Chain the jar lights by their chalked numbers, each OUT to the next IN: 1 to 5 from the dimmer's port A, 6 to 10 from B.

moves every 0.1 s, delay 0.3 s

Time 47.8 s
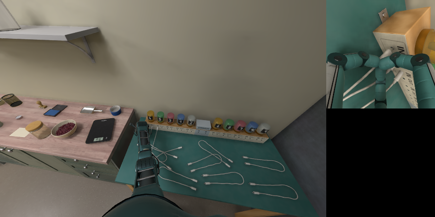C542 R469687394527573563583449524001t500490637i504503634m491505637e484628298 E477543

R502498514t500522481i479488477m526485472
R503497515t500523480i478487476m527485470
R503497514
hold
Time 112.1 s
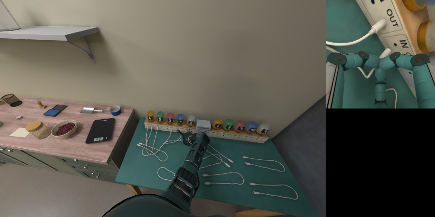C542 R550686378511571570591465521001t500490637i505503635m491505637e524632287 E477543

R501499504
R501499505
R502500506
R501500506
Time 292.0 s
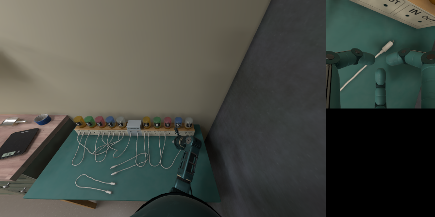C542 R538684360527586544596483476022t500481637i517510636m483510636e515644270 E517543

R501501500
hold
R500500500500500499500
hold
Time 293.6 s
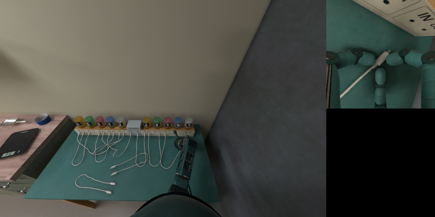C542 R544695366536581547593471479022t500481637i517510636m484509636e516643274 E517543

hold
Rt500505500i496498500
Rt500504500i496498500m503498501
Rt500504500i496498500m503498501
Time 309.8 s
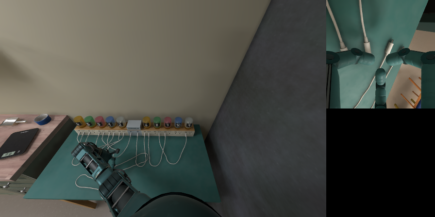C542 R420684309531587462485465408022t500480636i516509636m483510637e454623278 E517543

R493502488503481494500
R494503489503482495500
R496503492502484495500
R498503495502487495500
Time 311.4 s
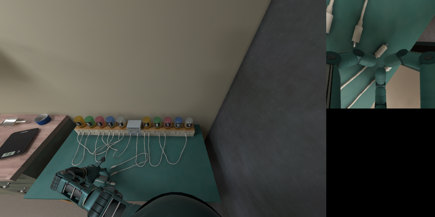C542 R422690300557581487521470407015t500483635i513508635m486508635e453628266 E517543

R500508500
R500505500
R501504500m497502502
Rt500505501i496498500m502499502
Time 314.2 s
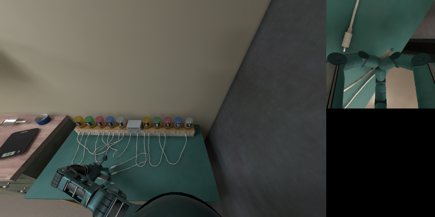C542 R424684300557581486518471406001t500490637i505503634m491505637e455629266 E517543

hold
Rt500515489i487493489m518490484
Rt500515488i486492488m519489482
Rt500516487i486492487m520489481
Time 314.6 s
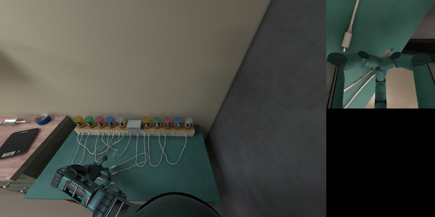C542 R424684300557581486518471406000t500490637i505503634m491505638e455629266 E517543

Ri485491486
Rt500517487m521488480
Rt500517486i484491485m521488479
hold
Rt500518486
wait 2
R501500502500503501500
R502499505500506503500
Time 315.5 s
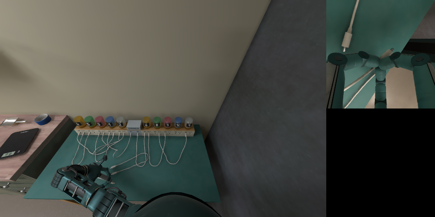C542 R424684300557581486518471406000t500490638i505503634m491505638e455629266 E517543

R504499509500510504500
R505500512500513505500
R506500515501516506500
R507499516501518506500
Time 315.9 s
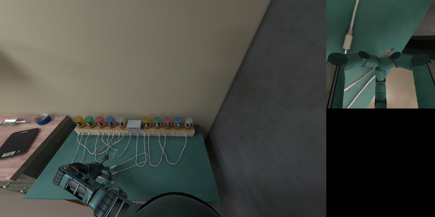C542 R425684301553583481511471405000t500490638i505503634m491505638e456629268 E517543

R508499516501518506500
R507499516501518507500
R508500516501519507500
R508499516500519507500
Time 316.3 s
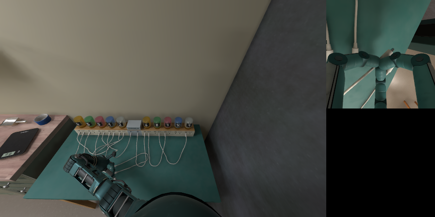C542 R427684307540587471490472404000t500490638i505503634m491505638e459629273 E517543

R508499516500519506500
R508500516501518506500
R507499516501518507500
R508499515501519507500
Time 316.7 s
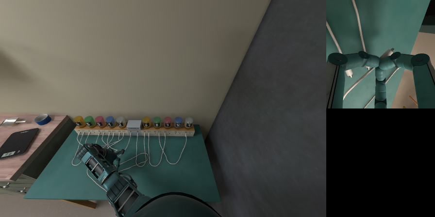C542 R430684314522590463467471410000t500490638i505503634m491505638e463629278 E517543

R508499515501519506500
R509500515501519506500
R509500514501518506500
R509500514500518506500
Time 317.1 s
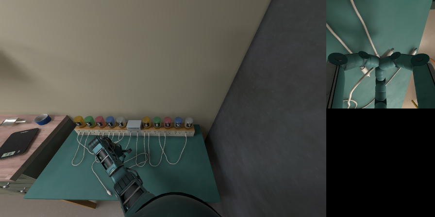C542 R432684320502592461447468421000t500490638i505503634m491505638e468630282 E517543

R508499514500519506500
R508499515501519507500
R509499514501519506500
R510500513501519506500
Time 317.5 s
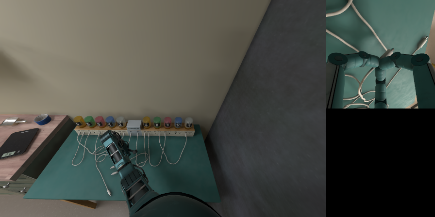C542 R435683326484592463431463438000t500490638i505503634m491505638e473631285 E517543

R509500513501519506500
R509500513500519506500
R510499512500519506500
R510499512500519506500
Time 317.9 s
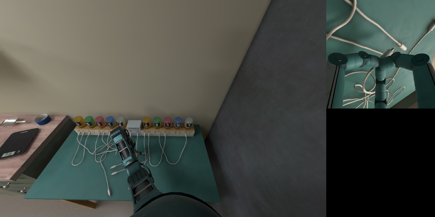C542 R439683332466590472420457458000t500491638i505503634m491505638e479633286 E517543

R510499512501519506500
R510498512501519505500
R510498511500519505500
R510498511500519506500
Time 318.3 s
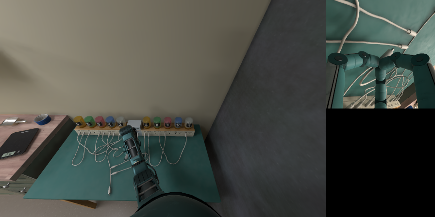C542 R442683338452586484416450481000t500491638i505503634m491505638e484635286 E517543

R511498511500519505500
R511498510500519505500
R511498510499519505500
R511498509499519505500
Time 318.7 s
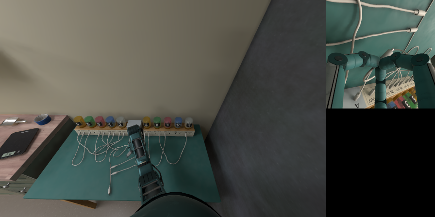C542 R446682343443582498418443504000t500491638i505503634m491505638e489637284 E517543

R511498509499519505500
R511498509500519505500
R511497509500519505500
R512498509499520505500
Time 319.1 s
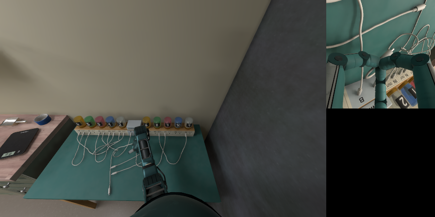C542 R451681347439578514426438526000t500491638i505503634m491505638e493639283 E517543

R512498509499519505500
R512498508499519504500
R512498507498519504500
R512498508498520504500
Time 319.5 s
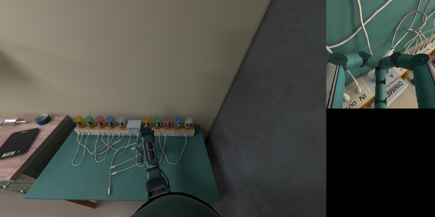C542 R456680352440574531441433546000t500491638i505503634m491505638e496640280 E517543

R512498508498520505500
R512498507499519505500
R513498507499519504500
R512498507498519504500
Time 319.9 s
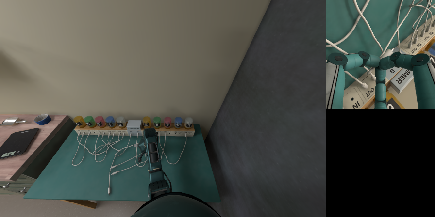C542 R461679355446571545461432562000t500491638i505503634m491505638e498641278 E517543

R512499507498519504500
R513499507498519504500
R513499507498519505500
R512499507498520505500
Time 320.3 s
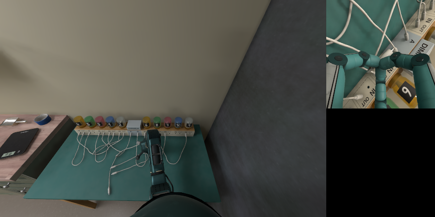C542 R466678359456570557483432571000t500491638i505503634m491505638e500642276 E517543

R512499506497520504500
R512500507497519504500
R511501507498519504500
R511502507498519504500
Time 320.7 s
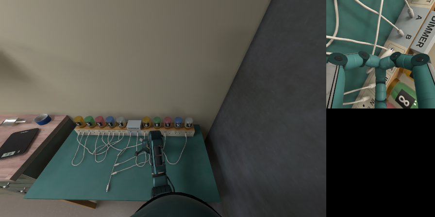C542 R472678362469570565509434575000t500491638i505503634m491505638e501643274 E517543

R511502507498519505500
R511502508498519505500
R510504507497519504500
R510505508497519504500
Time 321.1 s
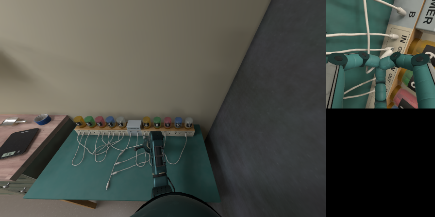C542 R478679365485570570536438570000t500491638i505503634m491505638e501643274 E517543

R509507508498519504500
R509507509498519504500
R507508509498519505500
R507509509498519505500
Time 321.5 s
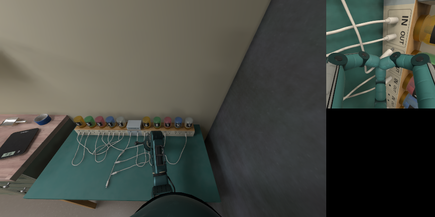C542 R482681368499572569555443561000t500491638i505503634m491505638e501643275 E517543

R505510508498517504500
R504508507499514503500
R503506505499510502500
R502504503500506501500
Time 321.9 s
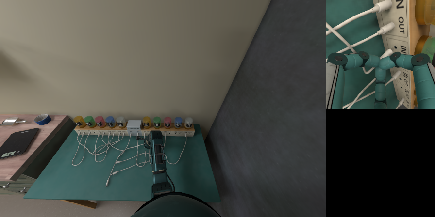C542 R485685372512575565573449545000t500491638i505503634m491505638e500642277 E517543

R501502502500503501500
hold
R500500500
hold
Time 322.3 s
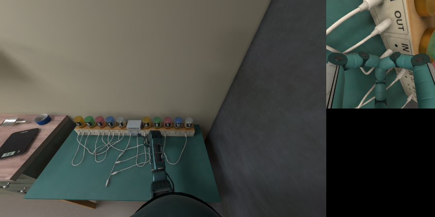C542 R486687373517576563579451537000t500491638i505503634m491505638e500641279 E517543

hold
hold
hold
hold
hold
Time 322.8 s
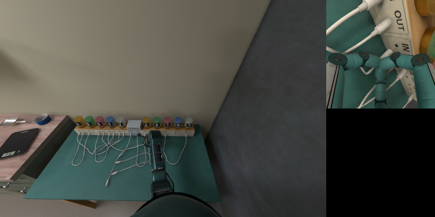C542 R486687373517576563579451537000t500491638i505503634m491505638e500641279 E517543

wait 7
R500500503499501500500
R500499505498502499500
R500499506
R500499506
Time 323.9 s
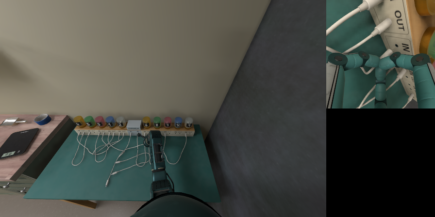C542 R486687374517576563579451537000t500491638i505503634m491505638e500641279 E517543

R501500506
R501499507
R501499510
R501498513t500519484i482489482m524486476
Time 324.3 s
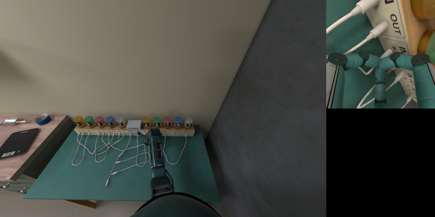C542 R486687376519577561579451537000t500491638i505503634m491505638e499640282 E517543

R500499514t500521481i480488478m526485472
R501499514t500523479i478487475m528484468
R501499512
Ri478487476
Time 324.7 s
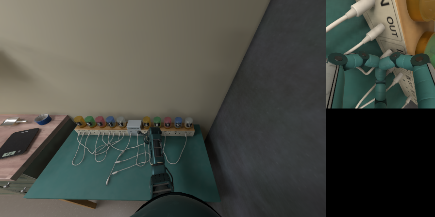C542 R486686379519577561579452537000t500490638i505503634m491505638e499638286 E517543

R500499507
R500499503
R500499502
hold
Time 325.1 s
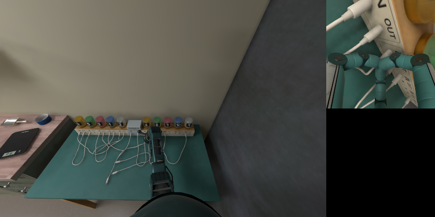C542 R486687379519577561579452537000t500490638i504503634m491505638e499638287 E517543

hold
R500499501m527484469
R500499500t500516485i485491484m521488478
R500500499t500502494i499500496m506497491
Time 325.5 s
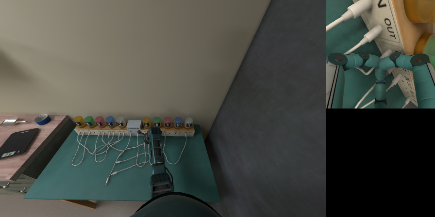C542 R486686378519577561579451537000t500490638i504503634m491505638e499638285 E517543

R500500497t500492499i511506502m494504498
R500498495t500490500i512507503m492505499
R500496493t500489502m491505501
R500493492t500493500m495503501
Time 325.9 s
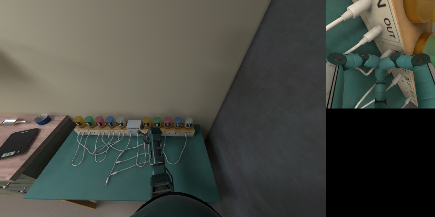C542 R486686378519577561579451537003t500489635i506504633m491505635e499639283 E517543

R500490491m499501500
R499485487t500501500
R499483483499500501500
R496487484496501503500t500503500
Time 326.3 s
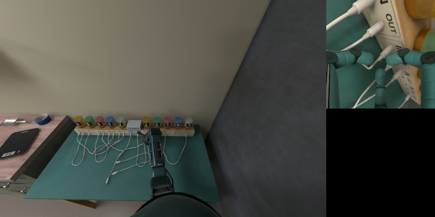C542 R486683375519577561579451537024t500478636i516509637m483510636e499640281 E517543

R492493486493501507500
R484498483489500510500
R478500479487500512500
R472502475486500513500
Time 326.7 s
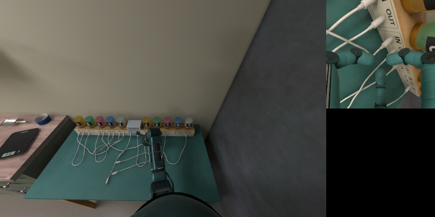C542 R484678368515581557582457539022t500480637i517510637m483510636e500641279 E517543

R469503472485500514500
R467504470485500514500
R466505469485499513500
R466505468485499513500
